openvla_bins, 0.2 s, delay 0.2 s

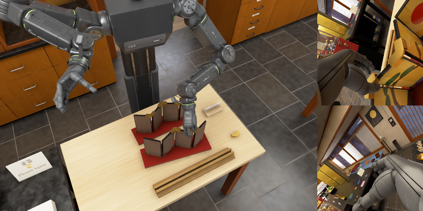R -229 -21 702, 55 73 -41, -84 49 -25, 81, tips 13 -10 103, 18 89 104, 3 90 105, -11 90 102, -24 88 86. L 151 121 1190, 31 66 68, 21 -75 63, 28, tips 12 -19 105, 20 -60 106, 6 -60 106, -9 -34 55, -18 -33 50. Base. Camera 2011, -4 -59 -80

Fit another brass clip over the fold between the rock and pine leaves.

128 128 128 128 128 128 255 128 128 128 128 128 128 128 128 128 128 128 128 128 128 128 130 122 125 125 113 126 90 128 128 128 128 128 128 128 128 128 128 128 128 128 128 128 128 128 128
